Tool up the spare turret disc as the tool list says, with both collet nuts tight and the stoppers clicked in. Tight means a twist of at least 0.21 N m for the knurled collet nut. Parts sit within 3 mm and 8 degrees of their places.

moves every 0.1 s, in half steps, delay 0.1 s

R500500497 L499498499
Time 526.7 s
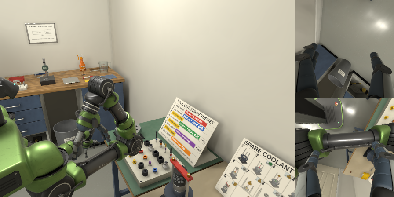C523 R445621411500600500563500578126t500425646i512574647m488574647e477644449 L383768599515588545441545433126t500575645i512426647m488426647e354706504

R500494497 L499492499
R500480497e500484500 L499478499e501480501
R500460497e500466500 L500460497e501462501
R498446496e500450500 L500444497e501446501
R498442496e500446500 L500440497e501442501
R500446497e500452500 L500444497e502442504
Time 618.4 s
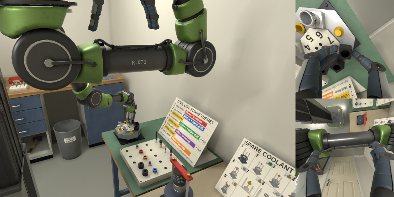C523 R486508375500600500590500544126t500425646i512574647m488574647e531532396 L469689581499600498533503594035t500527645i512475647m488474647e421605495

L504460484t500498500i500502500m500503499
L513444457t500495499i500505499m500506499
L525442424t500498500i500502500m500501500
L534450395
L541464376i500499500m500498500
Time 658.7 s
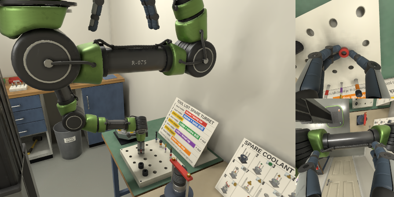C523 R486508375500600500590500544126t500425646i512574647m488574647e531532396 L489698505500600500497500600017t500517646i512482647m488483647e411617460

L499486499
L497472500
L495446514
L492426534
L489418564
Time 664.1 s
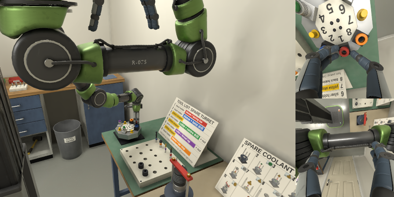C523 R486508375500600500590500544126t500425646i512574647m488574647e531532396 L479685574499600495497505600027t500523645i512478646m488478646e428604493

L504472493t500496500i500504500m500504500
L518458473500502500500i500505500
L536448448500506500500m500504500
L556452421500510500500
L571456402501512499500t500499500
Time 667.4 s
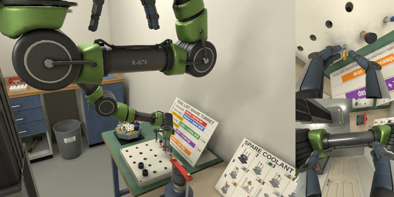C523 R486508374500600500590500544126t500425646i512574647m488574647e531532396 L528694507500600500523500597017t500518645i512483646m488483647e448602469

hold
Lt500496500i500503500m500504500
L499500499i500504500m500505500
Lt500496500m500505500
L499500499t500495500i500504500m500505500
Li500504500m500505500
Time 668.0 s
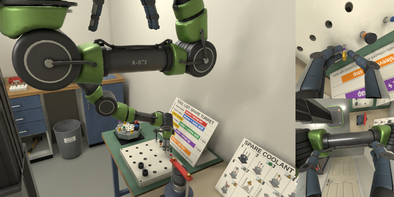C523 R486508375500600500590500544126t500425646i512574647m488574647e531532396 L529694507500600500523500597009t500514645i512487646m488488647e448602469

Lt500495500i500504500m500505500
Lt500495500i500504500m500505500
Lt500495500i500504500m500505500
Lt500499499i500501499m500501499
L497496500t500497498i500504498m500502498
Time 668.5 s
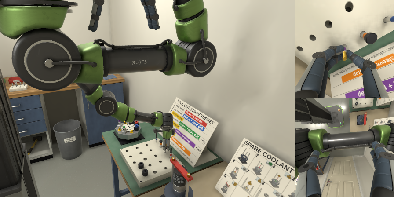C523 R486508374500600500590500544126t500425646i512574647m488574647e531532396 L529694507500600500523500597000t500509646i512490647m488495646e448602469

L497486500t500498498
L497470500t500496498i500505498m500503499
L496440502t500496499
L490414504
L467400523
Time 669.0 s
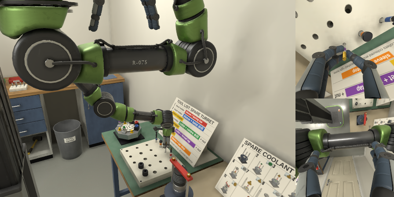C523 R486508375500600500590500544126t500425646i512574647m488574647e531532396 L528686507500600500523500597000t500508645i512490646m488497645e444604468

L442402544499498501500t500497499i500505499
L417418564
L403434576499496501500
L394450582
L392458585499496501500
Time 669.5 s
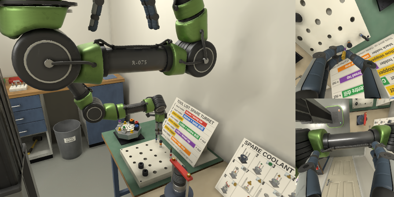C523 R486508375500600500590500544126t500425646i512574647m488574647e531532396 L513670519500600499521501598000t500508645i512490647m488497645e429611468

L390466586497496503500
L390470586
L389474587499496501500
L389478587499496501500
L389480587
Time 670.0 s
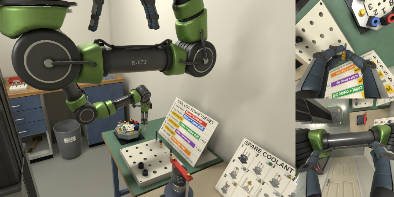C523 R486508375500600500590500544126t500425646i512574647m488574647e531532396 L491664538499600497519503598000t500508645i512490647m488497645e418614470

L389484587499498501500
L389488587499498501500
L388490589499496501500i500506497
L387494586499496501500
L387496586499496501500
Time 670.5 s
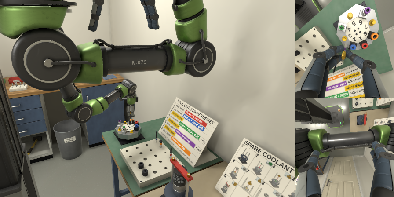C523 R486508375500600500590500544126t500425646i512574647m488574647e531532396 L468662557499600495517505599000t500508645i512490647m488497645e413615474

L394500582
L404506574499496501500
L429514554
L454522534
L478522515
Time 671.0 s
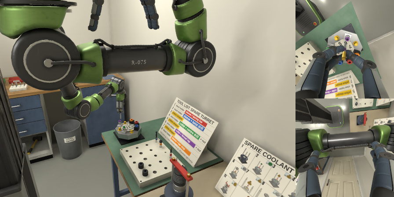C523 R486508375500600500590500544126t500425646i512574647m488574647e531532396 L450664571498600494514506599000t500508645i512490646m488497645e410614480

L490516504
hold
L500502497
L500500497
hold
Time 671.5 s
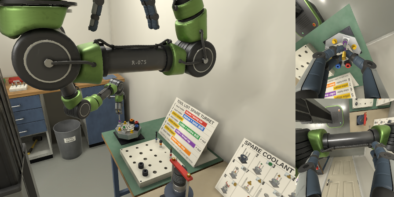C523 R486508375500600500590500544126t500425646i512574647m488574647e531532396 L449666572498600494514506599000t500508645i512490646m488497645e410614480

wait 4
L500498494
hold
hold
hold
L499498499
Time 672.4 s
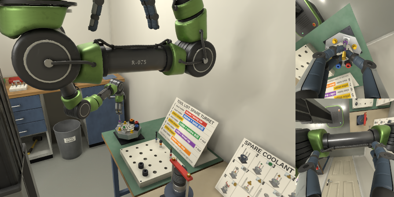C523 R486508375500600500590500544126t500425646i512574647m488574647e531532396 L450666572498600494514506599000t500508645i512490646m488497645e410614480

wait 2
L500498497501500501500
L500500497503500503500
L501506496
L500512497
L498526496
L499536499
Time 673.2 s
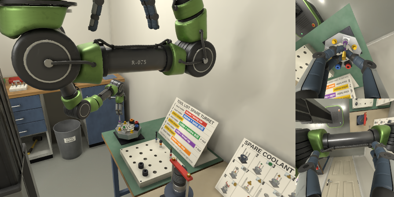C523 R486508375500600500590500544126t500425646i512574647m488574647e531532396 L450669572497600495514505599000t500508645i512490646m488497645e410614479

L499540499
L499538499
L499528499
L500518497
L498508496
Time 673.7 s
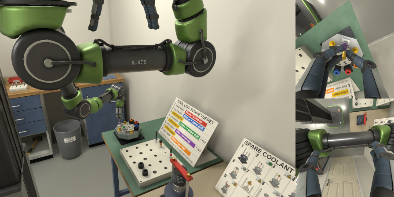C523 R486508375500600500590500544126t500425646i512574647m488574647e531532396 L450676572497600495514505599000t500508645i512490646m488497645e410614479

hold
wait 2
Lt500498500i500504499
Lt500499500i500501500
Lt500501500i500499500m500499500
Lt500502500i500498500m500497500
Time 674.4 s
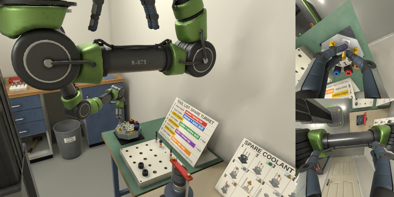C523 R486508375500600500590500544126t500425646i512574647m488574647e531532396 L450676571497600496514505599000t500508646i512490647m488497645e410614479

Lt500504499i500497499m500496500
Lt500505500i500496500m500495500
L499498499t500506500i500494500m500491501
Li500497500m500492501
Lt500503500m500493501
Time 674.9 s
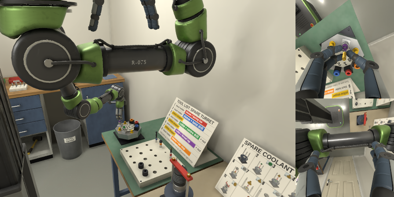C523 R486508375500600500590500544126t500425646i512574647m488574647e531532396 L450677571497600495514505599010t500514645i512485647m488490646e410614479

hold
L499496499
L499486499
L499468499
L499440499
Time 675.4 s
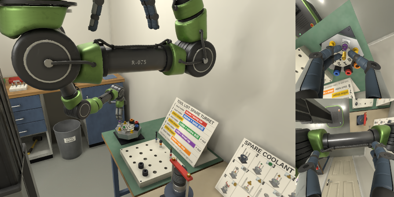C523 R486508375500600500590500544126t500425646i512574647m488574647e531532396 L450675572497600496514505599014t500516645i512484646m488485646e410614479

L503418494t500501500i500499500m500499500
L516412480500502500500
L537420461500504500500
L561438436500508500500
L582456417500510500500
